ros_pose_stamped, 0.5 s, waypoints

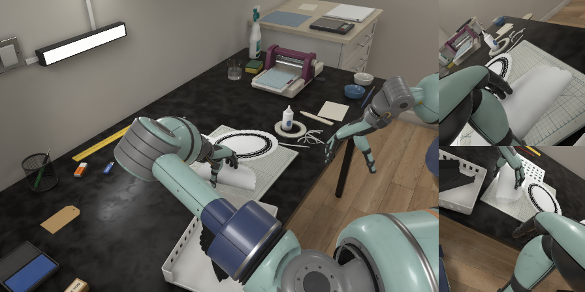R 451 -64 180, -22 -10 -97, 75 62 -23, 96, tips 15 -12 123, 21 106 124, 4 107 125, -13 107 122. L 638 234 37, 8 -8 -99, -65 75 -12, 89, tips 15 5 124, 21 -99 125, 4 -99 125, -13 -99 121. Camera -210 395 773, 80 -14 -59, -18 -98 -1
right_pose: {position: {x: 0.4514, y: -0.0637, z: 0.1798}, orientation: {x: -0.427, y: -0.896, z: 0.091, w: 0.079}}
right_gripper: {position: 0.0960}
right_thumb: {thumb_x: 0.0153, thumb_y: -0.0120, thumb_z: 0.1229}
right_index: {index_x: 0.0210, index_y: 0.1060, index_z: 0.1241}
right_middle: {middle_x: 0.0039, middle_y: 0.1065, middle_z: 0.1253}
right_ring: {ring_x: -0.0127, ring_y: 0.1068, ring_z: 0.1217}
left_pose: {position: {x: 0.6385, y: 0.2336, z: 0.0372}, orientation: {x: -0.347, y: 0.936, z: -0.054, w: 0.025}}
left_gripper: {position: 0.0892}
left_thumb: {thumb_x: 0.0151, thumb_y: 0.0054, thumb_z: 0.1241}
left_index: {index_x: 0.0211, index_y: -0.0990, index_z: 0.1251}
left_middle: {middle_x: 0.0043, middle_y: -0.0986, middle_z: 0.1250}
left_ring: {ring_x: -0.0128, ring_y: -0.0991, ring_z: 0.1215}

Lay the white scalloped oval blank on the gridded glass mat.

right_pose: {position: {x: 0.4519, y: -0.0637, z: 0.1794}, orientation: {x: -0.427, y: -0.896, z: 0.091, w: 0.079}}
right_thumb: {thumb_x: 0.0149, thumb_y: -0.0122, thumb_z: 0.1230}
right_index: {index_x: 0.0210, index_y: 0.1064, index_z: 0.1238}
right_middle: {middle_x: 0.0038, middle_y: 0.1070, middle_z: 0.1255}
right_ring: {ring_x: -0.0129, ring_y: 0.1071, ring_z: 0.1218}
left_pose: {position: {x: 0.6375, y: 0.2364, z: 0.0429}, orientation: {x: -0.344, y: 0.936, z: 0.077, w: -0.024}}
left_gripper: {position: 0.0886}
left_thumb: {thumb_x: 0.0152, thumb_y: 0.0053, thumb_z: 0.1241}
left_index: {index_x: 0.0211, index_y: -0.0975, index_z: 0.1260}
left_middle: {middle_x: 0.0042, middle_y: -0.0982, middle_z: 0.1251}
left_ring: {ring_x: -0.0129, ring_y: -0.0993, ring_z: 0.1214}
